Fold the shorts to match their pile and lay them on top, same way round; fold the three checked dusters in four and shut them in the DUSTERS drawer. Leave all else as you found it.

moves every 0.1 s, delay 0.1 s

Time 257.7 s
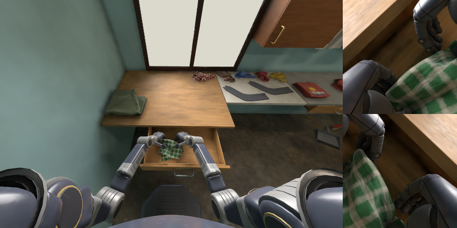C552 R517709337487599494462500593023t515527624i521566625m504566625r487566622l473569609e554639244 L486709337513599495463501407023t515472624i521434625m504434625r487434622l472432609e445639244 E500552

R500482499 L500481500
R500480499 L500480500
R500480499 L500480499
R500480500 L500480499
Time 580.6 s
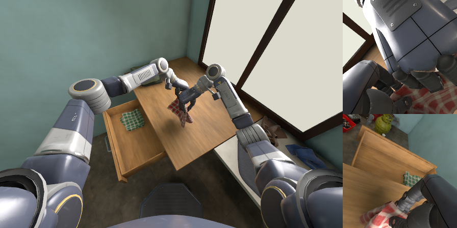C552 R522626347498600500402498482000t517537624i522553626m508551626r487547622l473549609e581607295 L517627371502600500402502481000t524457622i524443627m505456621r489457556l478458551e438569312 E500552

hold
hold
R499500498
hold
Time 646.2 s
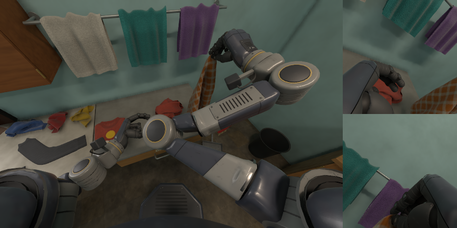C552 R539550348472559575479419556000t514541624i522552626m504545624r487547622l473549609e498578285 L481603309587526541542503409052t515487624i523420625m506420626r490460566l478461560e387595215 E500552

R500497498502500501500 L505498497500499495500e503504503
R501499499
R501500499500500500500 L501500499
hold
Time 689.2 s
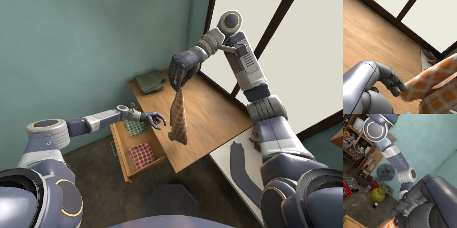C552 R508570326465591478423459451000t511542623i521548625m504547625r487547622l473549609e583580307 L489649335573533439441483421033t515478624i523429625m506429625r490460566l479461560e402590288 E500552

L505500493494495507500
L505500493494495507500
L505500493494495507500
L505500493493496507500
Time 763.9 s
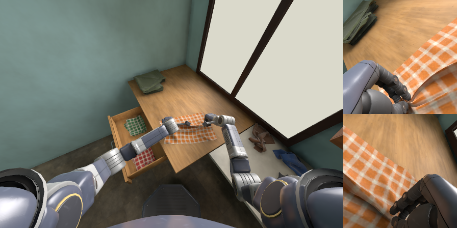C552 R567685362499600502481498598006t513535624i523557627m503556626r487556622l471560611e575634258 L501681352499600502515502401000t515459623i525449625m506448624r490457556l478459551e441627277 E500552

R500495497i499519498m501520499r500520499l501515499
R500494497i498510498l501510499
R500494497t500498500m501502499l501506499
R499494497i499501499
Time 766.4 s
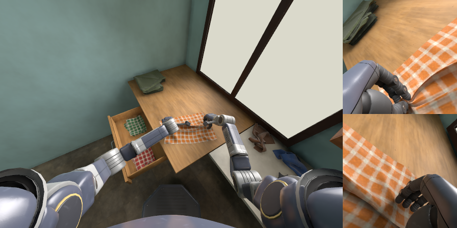C552 R569688364499600501481499598045t515517624i521577626m504577625r487577621l472580609e576633260 L501681352499600502515502401000t515459623i525449625m506448624r490457556l478459551e441627277 E500552

R500502499
R499501499
hold
Ri500500499
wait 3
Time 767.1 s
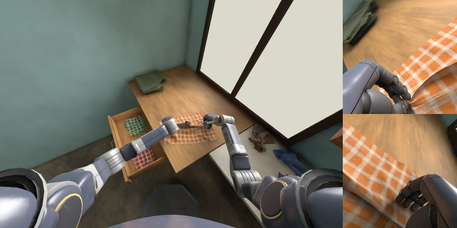C552 R569688364500600501481499598045t515517624i521577625m504577625r487577621l472580609e576633261 L501681352499600502515502401000t515459623i525449625m506448624r490457556l478459551e441627277 E500552

Rt500505500i500496500m500495500r500495500l500494500
hold
Rr500495500l500494500
Rt500504500i500497500m500495500r500495500l500494500
Rt500504500i500497500r500495500l500494500
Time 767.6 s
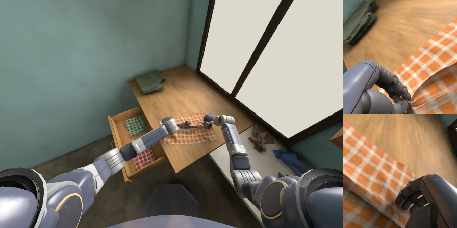C552 R569688364500600501481499598039t515519624i521574625m504573625r487573621l472574609e576633261 L501681352499600502515502401000t515459623i525449625m506448624r490457556l478459551e441627277 E500552

Ri500497500m500495500r500495500l500495500
Rt501504500i500497500m500495500r500495500l500495500
Rt501505500i500497500r500495500l500495500
Rm500495500r500495500l500495500
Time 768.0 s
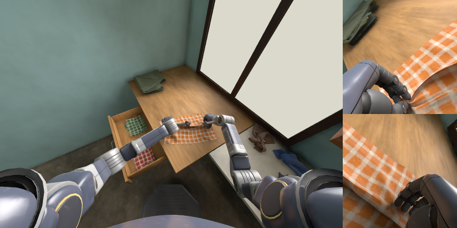C552 R569688364500600501481499598032t514521624i521570625m504567625r487567622l472568609e576633261 L501681352499600502515502401000t515459623i525449625m506448624r490457556l478459551e441627277 E500552

R500502499t500505500i500497500m500495500r500495500l500495500
Rt500505500i500497501m500495500r500495500l500495500
Rt500506500m500495500r500495500l500495500
Rt500506500i500496500m500495500r500495500l500495500
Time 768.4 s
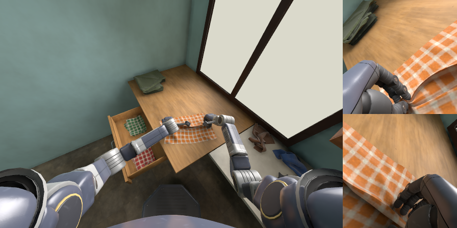C552 R569688364500600501481499598024t515525624i521567625m504562625r487561622l472561609e576633261 L501681352499600502515502401000t515459623i525449625m506448624r490457556l478459551e441627277 E500552

Rt500506500i500494500m500495500r500495500l500495500
Rt500506500i500494500m500495500r500495500l500495500
Rt500507500i500495500m500495500r500495500l500495500
Rt500507500i500494500m500495500r500495500l500495500
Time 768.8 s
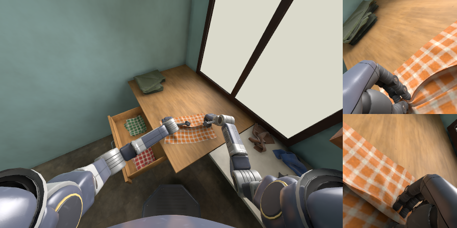C552 R569688364500600501481499598013t515530625i521561626m504556625r487554622l472555609e576633261 L501681352499600502515502401000t515459623i525449625m506448624r490457556l478459551e441627278 E500552

Rt501507500i500494500m500495500r500494500l500495500
Rt501508500i500494500m500494500
Rt501504499i500493499
Ri500492498
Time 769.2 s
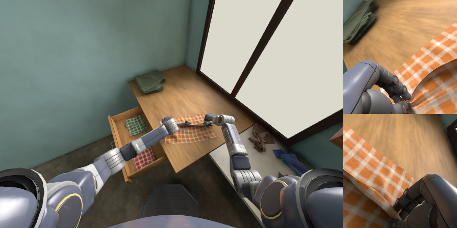C552 R569688364500600501481499598005t514534626i521556626m504551626r487548622l472549609e576633261 L501681352499600502515502401000t515459623i525449625m506448624r490457556l478459551e441627278 E500552

Ri500492498m500497499
Rt500513497i500495498m500497498
Rt502527490i499489495m501493496
Rt504540481i498483491m501490494
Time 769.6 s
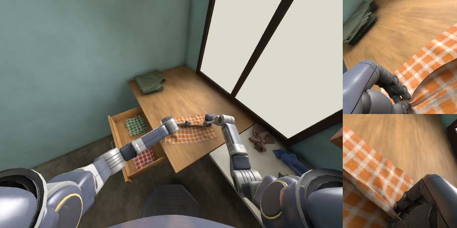C552 R569688364500600501481499598000t515534625i521551626m504548626r487547622l472549609e576633261 L501681352499600502515502401000t515459623i525449625m506448624r490457556l478459551e441627277 E500552

Rt505541478i498480490m502488493
hold
hold
hold
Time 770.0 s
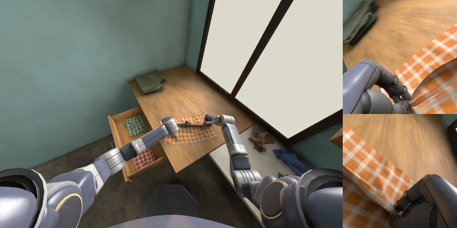C552 R569688364500600501481499598000t515537625i520552626m502549626r487547622l472549609e576633261 L501681352499600502515502401000t515459623i525449625m506448624r490457556l478459551e441627277 E500552

hold
hold
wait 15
R499499498 L500498499
R499495498500501501500 L500497499
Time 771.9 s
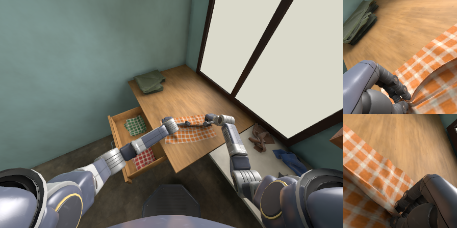C552 R569688364500600501481499598000t515538625i520552626m502549626r487547622l472549609e576633261 L501681352499600502515502401000t515459623i525449625m506448624r490457556l478459551e441627277 E500552

R500491499501501501500t505539479 L499496499501500500500
R500487499502500500500 L499495498
R500485498502500500500 L499495498501500500500
R500485499502501500500 L499495498502500500500
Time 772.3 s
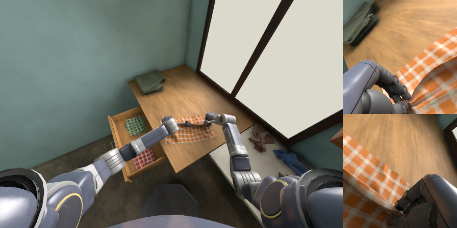C552 R569684364500600503481497598000t516540624i520553626m502548625r487547622l472549609e576633259 L501679352499600503515503401000t515459623i525449625m506448624r490457556l478459551e441628277 E500552

R499485499 L499495498
R499485499501501500500 L499494499501499500500
R500484500503500501500 L499491499502500500500
R500483500504500501500 L500488499503501500500
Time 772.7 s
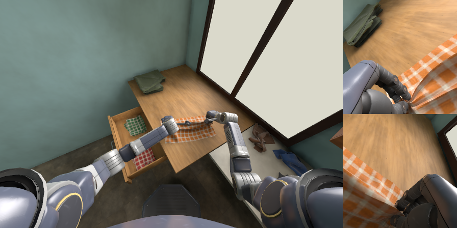C552 R569678364499600505483495598000t516540624i520553626m502548625r487547622l472549609e575634259 L500677352499600505516505401000t515459623i525449625m506448624r490457556l478459551e441628276 E500552

R499482500504500501500 L499485500504500500500
R499481501505500501500 L499482501505500501500e496498502
R500480501505500501500 L499481500506501501500e496498502
R500481502505500501500 L499481501506501501500
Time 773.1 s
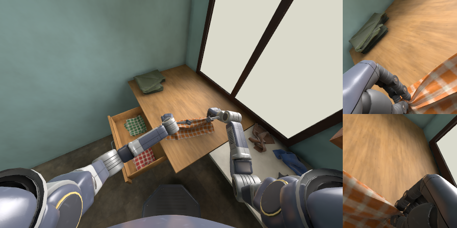C552 R569669365498599512483487598000t516540624i520553626m502548625r487547622l472549609e575634257 L500670353498599512515512402000t515459623i525449625m506448624r490457556l478459551e439628276 E500552

R499483504507500501500 L498482504507501501500
R498484508510500501500e502501497 L497484508509502501500
R497485512511500502500 L497487511511503501500
R498487514512500502500 L497488514512503501500
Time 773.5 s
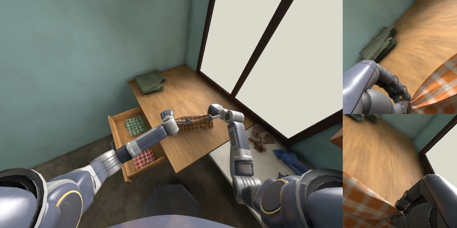C552 R568662368496597524483475595000t516540624i520553626m502548625r487547622l472549609e575635256 L499662356497597524512524404000t515459623i525449625m506448624r490457556l478459551e438628275 E500552

R497488514513500502500 L496488514513503501500
R497489514513500502500 L496489514513503501500
R497490514512500502500 L496490514512502501500
R497492515510500502500 L496493515511501501500
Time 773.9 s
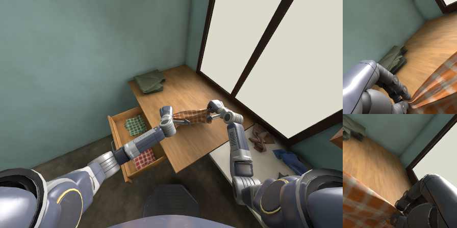C552 R567657376492590542484457589000t516540624i520553626m502548625r487547622l472549609e575635255 L498657364497591542507542410000t515459623i525449625m506448624r490457556l478459551e436628274 E500552

R497496515509500501500 L496496515509501500500e497496505
R497499515508500501500 L497499515507501500500
R497500515507500501500 L497500515507500501500
R496499514507500501500 L497500515507500500500
